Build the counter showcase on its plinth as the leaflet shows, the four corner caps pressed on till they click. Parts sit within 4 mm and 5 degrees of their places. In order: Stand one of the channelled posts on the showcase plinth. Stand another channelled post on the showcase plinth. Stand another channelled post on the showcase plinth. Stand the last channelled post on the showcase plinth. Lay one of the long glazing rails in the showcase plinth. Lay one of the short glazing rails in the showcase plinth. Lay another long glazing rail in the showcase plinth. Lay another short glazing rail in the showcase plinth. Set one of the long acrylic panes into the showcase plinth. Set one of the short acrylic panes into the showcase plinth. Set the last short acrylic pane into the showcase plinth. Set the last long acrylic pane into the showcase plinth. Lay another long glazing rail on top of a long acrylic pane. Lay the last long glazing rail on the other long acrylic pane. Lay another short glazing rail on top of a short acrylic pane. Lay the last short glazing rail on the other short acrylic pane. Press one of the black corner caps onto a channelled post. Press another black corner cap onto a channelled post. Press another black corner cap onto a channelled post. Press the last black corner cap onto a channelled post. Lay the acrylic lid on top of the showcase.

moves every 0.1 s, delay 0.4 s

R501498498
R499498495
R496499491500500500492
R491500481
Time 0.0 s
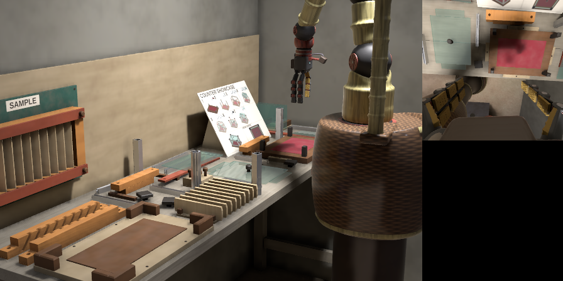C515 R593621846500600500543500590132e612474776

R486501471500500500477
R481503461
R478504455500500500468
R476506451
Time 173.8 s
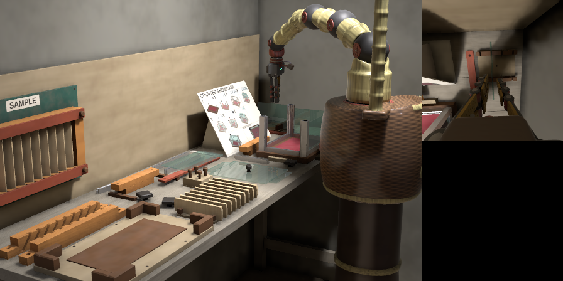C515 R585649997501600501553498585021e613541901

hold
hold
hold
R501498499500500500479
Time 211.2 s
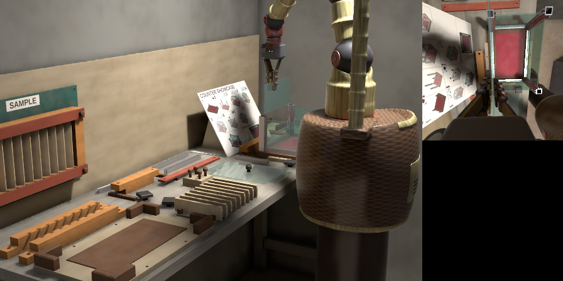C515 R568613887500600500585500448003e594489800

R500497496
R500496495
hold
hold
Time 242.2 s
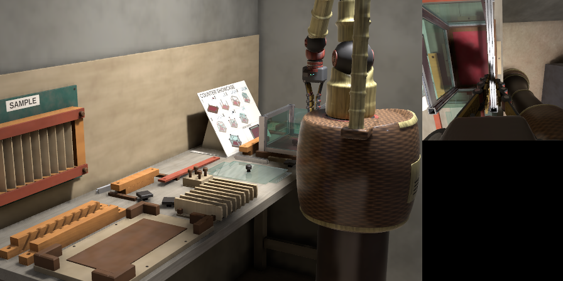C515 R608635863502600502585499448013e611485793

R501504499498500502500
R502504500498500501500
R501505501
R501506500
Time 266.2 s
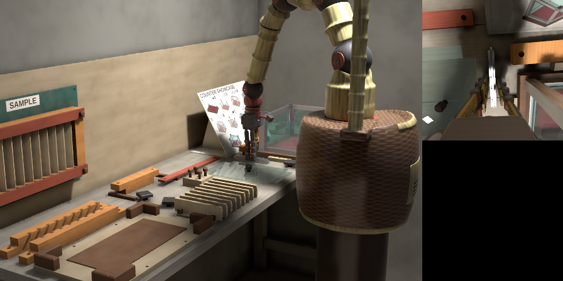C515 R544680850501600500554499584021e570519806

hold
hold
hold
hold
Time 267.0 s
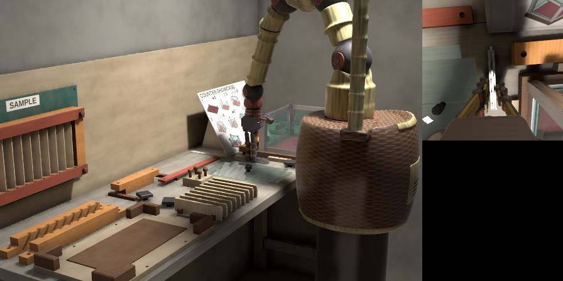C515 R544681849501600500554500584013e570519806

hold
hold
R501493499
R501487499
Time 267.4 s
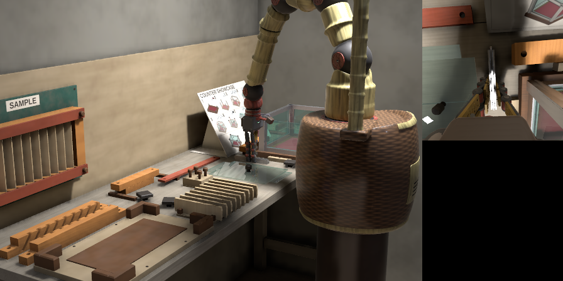C515 R544681849501600500554500584013e570519806

R500477499
R501470499
R504463498500499501500
R508460497
R514455497500500501500
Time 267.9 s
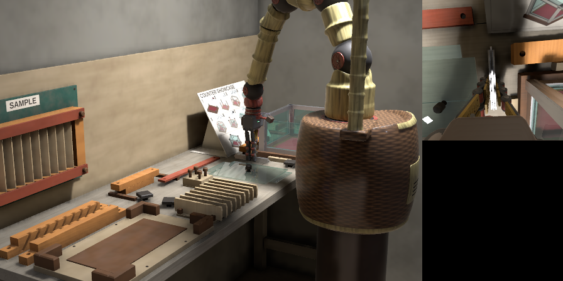C515 R544678850500600500554499584013e571515804

R519453497
R522451498501500501500
R524452499501499501500
R526454502
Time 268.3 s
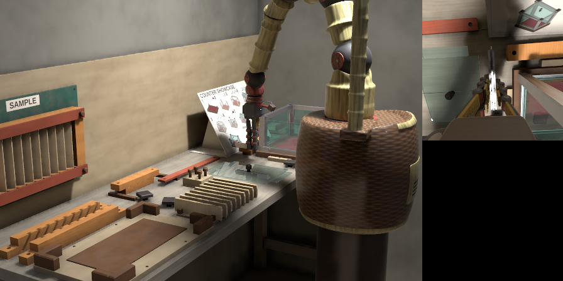C515 R546663849499600501554500584013e577503798

R528459504500499501500
R531468508
R534478510
R535489510500500500500
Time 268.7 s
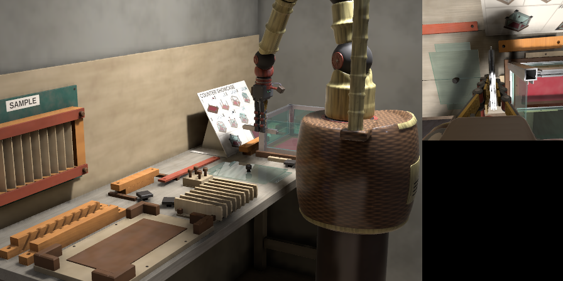C515 R555644849497600503553499585013e587489789

R532497509501500500500
R525501506501500500500
R516501503
R507500500
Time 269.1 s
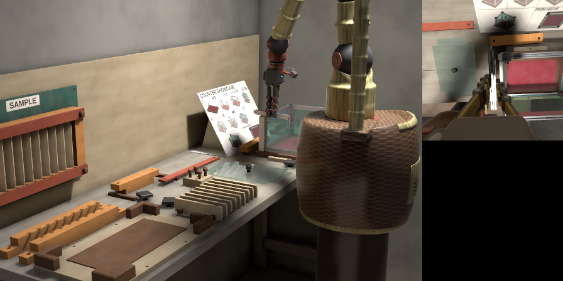C515 R568632852496600502553500585013e596484786

hold
hold
hold
hold
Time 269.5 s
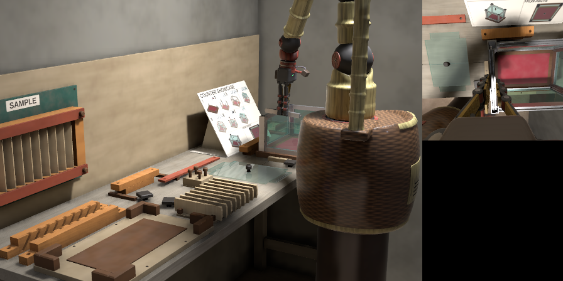C515 R577633855495600503553500585013e599484787

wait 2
R501500499
R501503499
R501505499
R501506499
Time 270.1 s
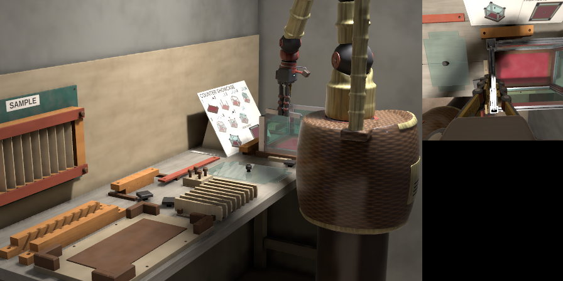C515 R577633855495600503552500585013e599484787

R502503498
R503501497
R502501497499500499500
R501503498498500498500
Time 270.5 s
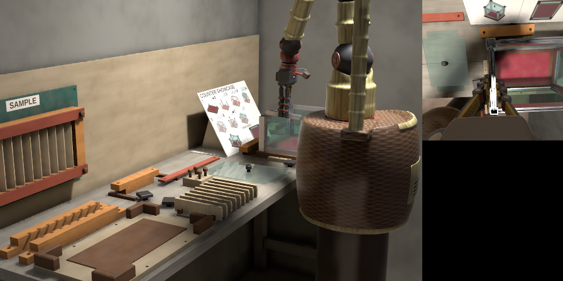C515 R577636855495600503553500585013e599485788

R499505500498500497500
R499506500498500496500
R500506499
R500506499
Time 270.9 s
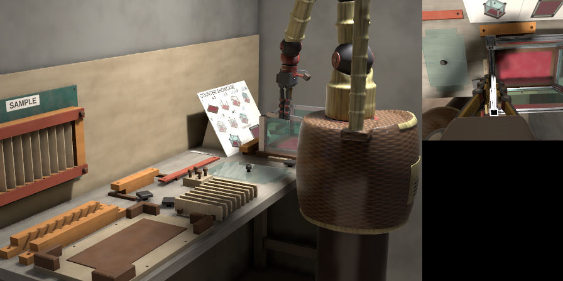C515 R578638855497600501553500585013e598486790

hold
R501500498
hold
hold
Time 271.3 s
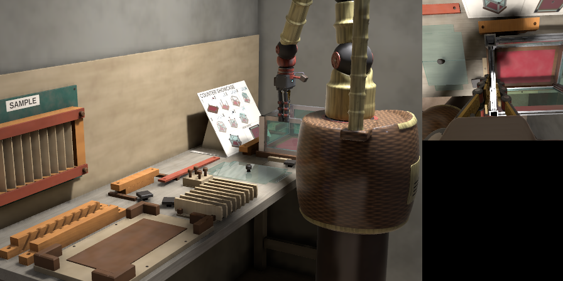C515 R577641855500600500552500585013e597489792

hold
R500499498500500500515
hold
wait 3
R501498499
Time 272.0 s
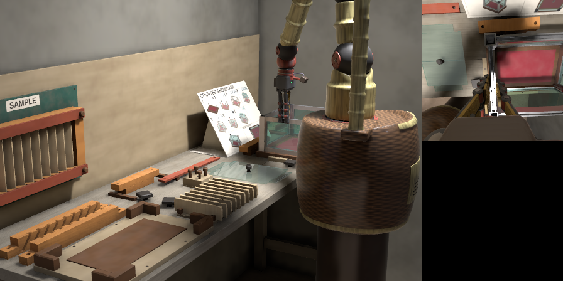C515 R577641855500600500552500585013e596489793

hold
hold
hold
hold
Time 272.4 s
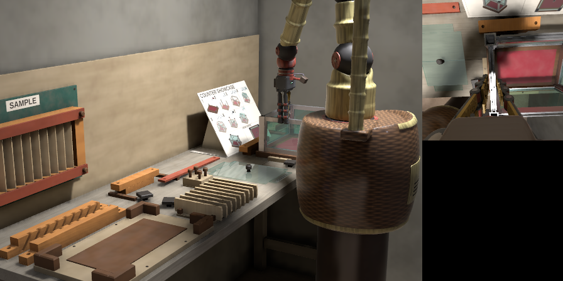C515 R577641855500600500552500585028e596489793

R500492499
R500485498
R500478497
R499475495500501500500
R495478490500503500500
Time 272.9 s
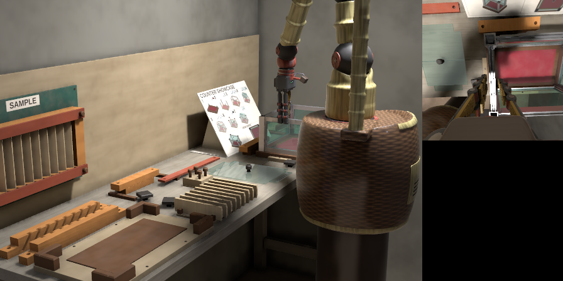C515 R577640855500600499552500585028e597488792

R491485483500505500505e499493484
R486494471500508500500e496495483
R481499463500511500512e494495481
R476502455500514501500e491494481
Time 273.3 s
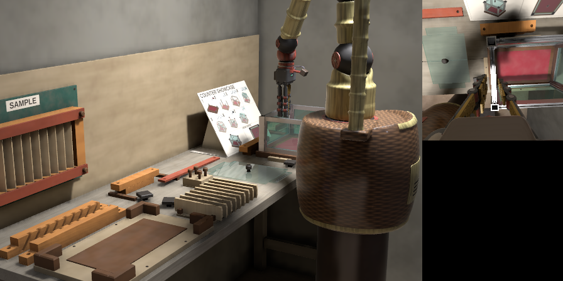C515 R576631853500600500555500584028e598483786

R473505451500517501519e489496480
R472507449499518500500e488497481
R471508450499519500513
R470509450499520501500
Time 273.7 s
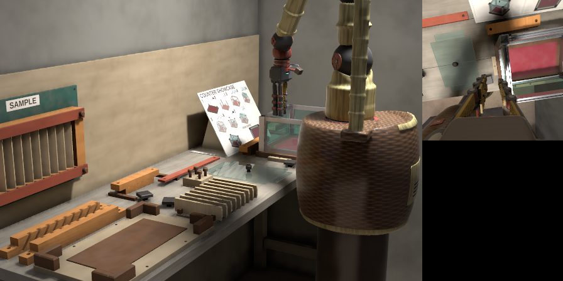C515 R567631837500600500568499573037e595480778

R470509451500520501510
R470510452500520501500
R469511453499520501507
R469513453499521501500
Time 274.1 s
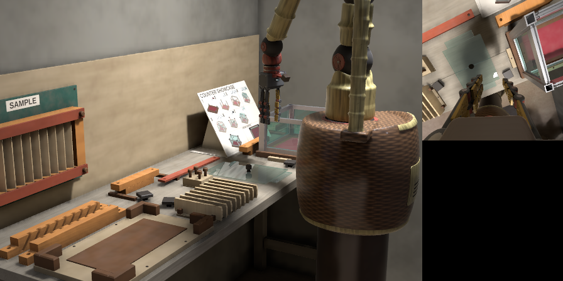C515 R556634820501600501584499555054e590479769

R468515454499521501500
R468517456499520502500
R468519457499520502500
R468523458499520501500
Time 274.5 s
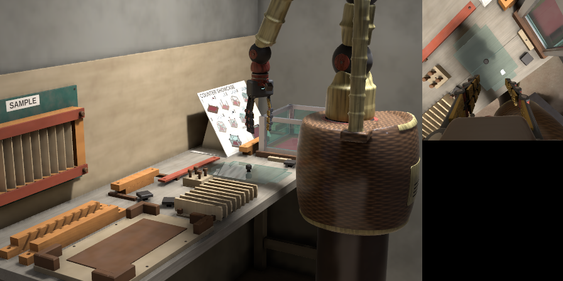C515 R542640798502600501597498525064e583480763

R468526459499519501500
R470530462499518501500
R472532465499517502500
R477533471499514502500
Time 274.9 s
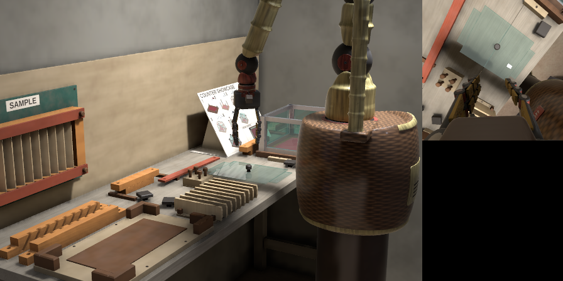C515 R530648783501600501600499500064e572485758

R483531478499511502500
R490524488499508501500
R495516494
R499507498500502501500
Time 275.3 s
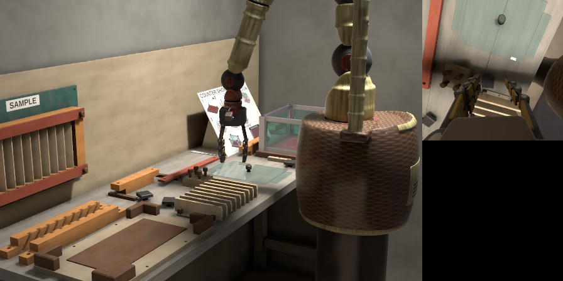C515 R518661769501600501597499477064e557495754

hold
hold
hold
R501499501
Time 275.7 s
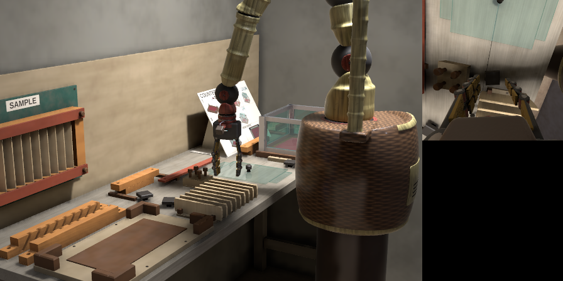C515 R515669765501600501595499469064e551501753

hold
R501499502
R502499503
hold
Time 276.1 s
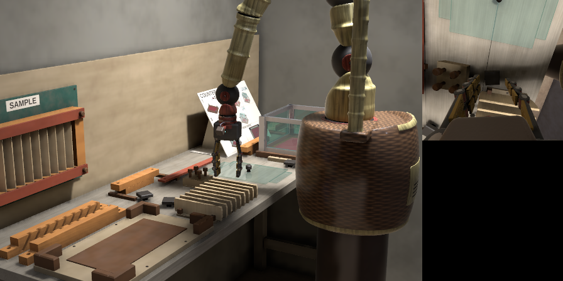C515 R515669765501600501595500469064e551501753

hold
hold
hold
hold
